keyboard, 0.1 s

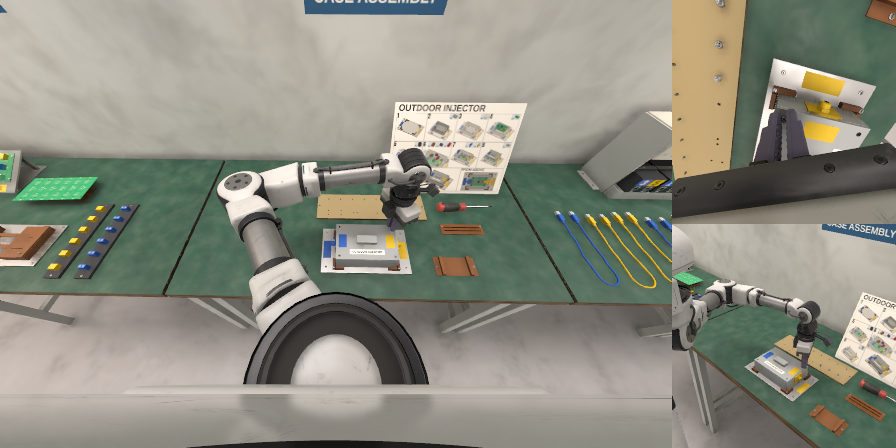R 171 557 386, 1 100 0, 44 -1 -90, 8. Base. Head 0 55. Camera 630, 0 82 57, 100 0 0

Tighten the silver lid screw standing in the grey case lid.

> e12 x2
